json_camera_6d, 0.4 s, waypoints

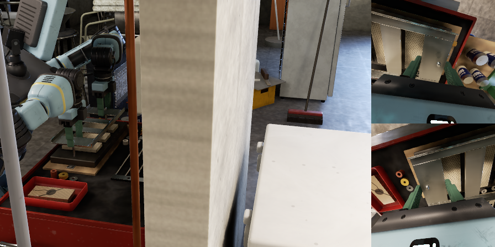R -367 51 1618, -1 91 41, 22 -40 89, 59. L -309 -54 1860, -2 92 39, 22 -38 90, 59. Base. Camera 798, 1 -91 -40
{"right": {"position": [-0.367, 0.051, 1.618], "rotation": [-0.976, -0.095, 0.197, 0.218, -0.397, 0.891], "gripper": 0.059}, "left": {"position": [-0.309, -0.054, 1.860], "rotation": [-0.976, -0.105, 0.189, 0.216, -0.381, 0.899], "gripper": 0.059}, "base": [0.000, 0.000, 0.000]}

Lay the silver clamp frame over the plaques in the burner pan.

{"right": {"position": [-0.367, 0.058, 1.621], "rotation": [-0.976, -0.093, 0.198, 0.219, -0.393, 0.893], "gripper": 0.045}, "left": {"position": [-0.309, -0.046, 1.862], "rotation": [-0.973, -0.112, 0.202, 0.230, -0.393, 0.890], "gripper": 0.045}, "base": [0.000, 0.000, 0.000]}
